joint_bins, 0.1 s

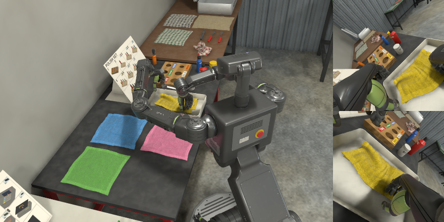R joints 95 -3 -97 81 -105 99 -54, 465 75 37, -15 13 -98, 72 -67 -20, 25, tips 15 27 125, 21 66 125, 4 67 125, -13 67 121, -28 70 109. L joints 88 31 -69 64 94 -73 -24, 624 150 138, 0 0 -100, -57 82 0, 72, tips 15 -3 124, 21 -90 126, 4 -90 125, -13 -90 122, -28 -91 109. Torso joints 336. Base. Camera -893 747 1206, 73 -30 -61, -43 -90 -6

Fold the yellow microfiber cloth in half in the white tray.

127 127 127 127 127 127 128 65 128 128 128 128 128 128 128 128 128 128 128 128 128 128 128 128 128 128 128 128 128 128 190 128 128 128 128 128 128 128 128 128 128 128 128 128 128 128 128 128 128 128
